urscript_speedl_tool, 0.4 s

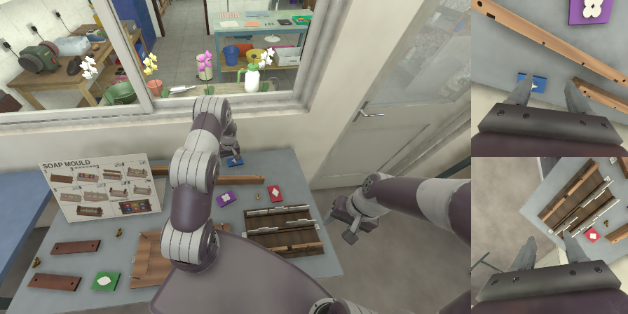R 308 561 177, 0 100 0, -88 0 47, 54. L -34 739 553, 0 100 0, -96 0 -28, 64. Base. Camera 835, 0 79 62, 100 0 0

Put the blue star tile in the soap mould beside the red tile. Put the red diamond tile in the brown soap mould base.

speedl(in_tool([0.006, 0.002, -0.002, 0.00, -0.01, 0.00]), a=5) # right
rq_move(109) # right
speedl(in_tool([0.002, 0.005, -0.002, 0.00, 0.00, 0.00]), a=5) # left
rq_move(81) # left
set_base([0.031, -0.015, 0.013])
